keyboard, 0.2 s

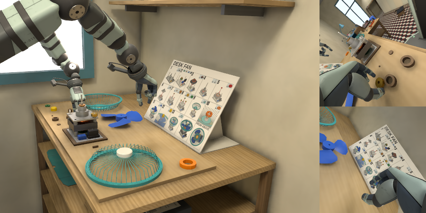R -40 305 1035, 0 100 0, 67 0 74, 17, tips 12 19 104, 13 60 106, 5 37 62, -9 34 55. L -346 434 1250, 0 100 0, -51 0 86, 21, tips 13 -16 104, 13 -63 106, 5 -37 63, -8 -34 55. Base. Camera 469, 1 30 96, 100 -4 0

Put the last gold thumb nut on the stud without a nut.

R> x1 L> f8 s1 x1
